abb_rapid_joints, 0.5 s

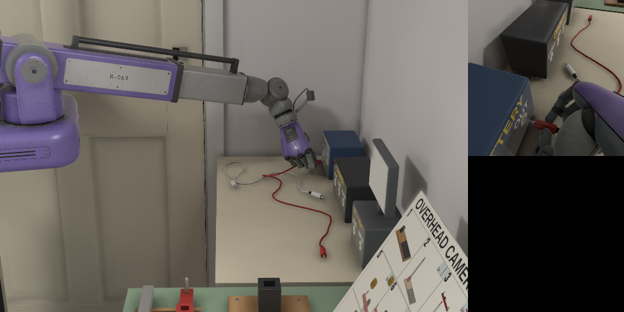R joints -11 77 166 147 66 -41, 771 39 29, 56 14 -81, -21 -93 -30, 0, tips 17 37 104, 19 60 104, 7 32 70, -8 29 64, -17 31 56. Torso joints 621. Base. Camera 166 -1605 720, 21 91 -36, 97 -22 0
MoveAbsJ [-10.9,77.4,165.6,146.8,65.9,-40.6], vmax, fine, tool0;
g_MoveTo 0.0;
Set_thumb [16.8,36.9,103.9];
Set_index [18.6,59.7,104.0];
Set_middle [6.9,32.4,70.0];
Set_ring [-7.9,29.1,63.9];
Set_little [-17.0,31.3,56.2];
Set_torso [621.1];
Set_base [0.0,0.0,0.0];

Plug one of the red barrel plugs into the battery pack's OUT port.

MoveAbsJ [-10.6,77.6,176.9,146.7,66.5,-40.1], vmax, fine, tool0;
Set_thumb [18.0,42.7,101.0];
Set_index [19.6,54.6,101.3];
Set_middle [6.9,32.5,70.1];
Set_ring [-8.1,29.4,62.4];
Set_little [-16.5,31.3,57.1];
Set_base [0.1,0.0,0.0];
